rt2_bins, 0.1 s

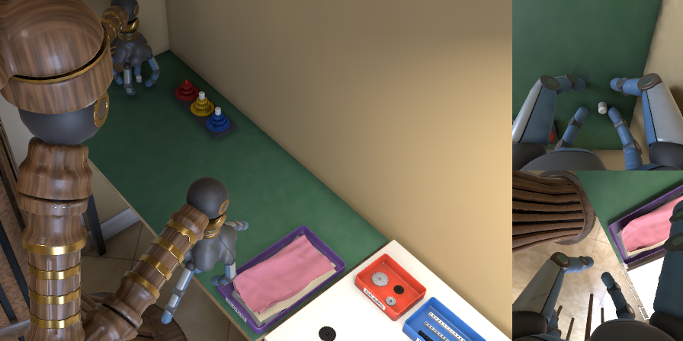R 299 -213 974, -1 5 -100, 54 -84 -5, 28, tips 0 -24 179, 146 0 157, 0 24 179, -146 0 158. L 386 665 799, 0 0 -100, -88 48 0, 70, tips 0 46 179, 44 0 178, 0 -43 178, -45 0 178. Base. Camera 21 -1018 2297, 29 59 -75, 91 -41 3

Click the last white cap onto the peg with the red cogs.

0 128 128 128 128 128 128 218 128 128 128 128 128 128 128 128 128 128 128 128 129 129 128 128 128 128 174 128 127 128 128 128 128 128 129 128 128 128 128 128 128 128
